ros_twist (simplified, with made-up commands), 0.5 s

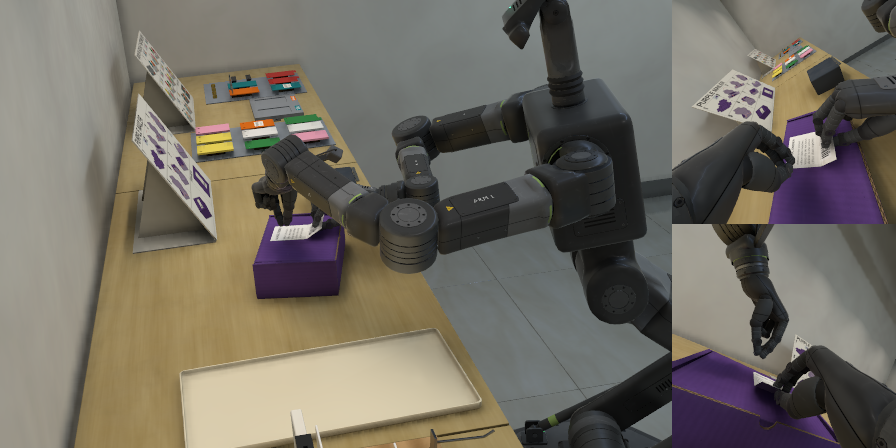R 555 -31 898, 77 6 -64, 64 -13 76, 0, tips 15 40 123, 23 51 125, 6 53 123, -10 43 56, -22 42 51. L 616 24 931, 2 -18 -98, -44 88 -17, 0, tips 16 -45 123, 24 -53 125, 6 -50 125, -10 -41 60, -21 -40 55. Base. Camera 319 1759 1643, 10 -92 -38, -99 -8 -8

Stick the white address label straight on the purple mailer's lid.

right_twist: {linear: {x: 0.000, y: 0.001, z: 0.000}, angular: {x: 0.00, y: 0.00, z: 0.00}}
right_gripper: {position: 0.000}
right_thumb: {thumb_x: 0.000, thumb_y: 0.000, thumb_z: 0.000}
right_index: {index_x: 0.000, index_y: 0.000, index_z: 0.000}
right_middle: {middle_x: 0.000, middle_y: 0.000, middle_z: 0.000}
right_ring: {ring_x: 0.000, ring_y: 0.000, ring_z: 0.000}
right_little: {little_x: 0.000, little_y: 0.000, little_z: 0.000}
left_twist: {linear: {x: -0.026, y: -0.063, z: -0.019}, angular: {x: 0.00, y: 0.00, z: 0.00}}
left_gripper: {position: 0.000}
left_thumb: {thumb_x: 0.000, thumb_y: 0.000, thumb_z: 0.000}
left_index: {index_x: 0.000, index_y: 0.000, index_z: 0.000}
left_middle: {middle_x: 0.000, middle_y: 0.000, middle_z: 0.000}
left_ring: {ring_x: 0.000, ring_y: 0.000, ring_z: 0.000}
left_little: {little_x: 0.000, little_y: 0.000, little_z: 0.000}
cmd_vel: {linear: {x: 0.000, y: 0.000}, angular: {z: 0.000}}
